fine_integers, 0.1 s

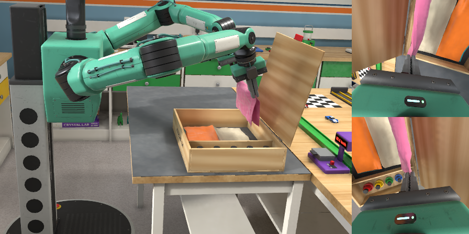R 684 -275 232, 35 10 -93, 94 -1 35, 2. L 685 -54 230, 34 -9 -93, -94 1 -34, 2. Base. Camera 210 -1655 628, 14 94 -33, 99 -13 5
68355,-27451,23198,20574,20744,4772,236,68543,-5408,23030,-20411,20904,-4617,233,0,0,0

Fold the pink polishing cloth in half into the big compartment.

68365,-27480,23185,20571,20739,4786,34,68544,-5437,23014,-20403,20894,-4623,0,5,-16,1
